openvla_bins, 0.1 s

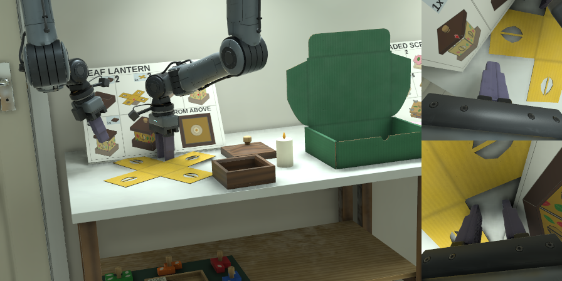R -133 43 1877, 6 97 24, -53 -17 83, 36. L -309 -10 1815, 34 86 39, 66 8 -75, 0. Base. Camera 481, -6 -97 -23

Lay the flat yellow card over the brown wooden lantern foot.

128 128 128 128 128 128 101 128 128 128 128 128 128 0 128 128 128
